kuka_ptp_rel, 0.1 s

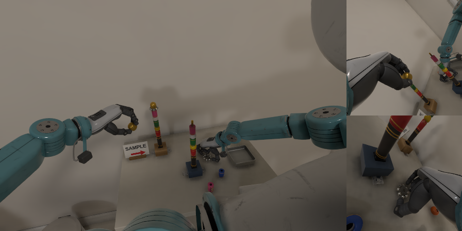R joints 78 -1 -109 46 79 -26 13, 591 53 0, 0 0 -100, 71 71 0, 31, tips 16 15 107, 16 79 108, 6 44 74. L joints 137 95 -133 110 151 -31 -70, 486 338 313, 43 -44 -79, -56 56 -62, 18, tips 15 -30 125, 24 -62 125, 6 -63 125. Torso joints 280. Base. Camera 23 213 635, 84 -3 -55, -9 -99 -9

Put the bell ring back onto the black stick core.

R: PTP_REL {A1 -0.10, A2 -0.01, A3 0.05, A4 -0.16, A5 0.13, A6 0.05, A7 -0.26}
R: GRIP(30.9)
L: GRIP(2.6)
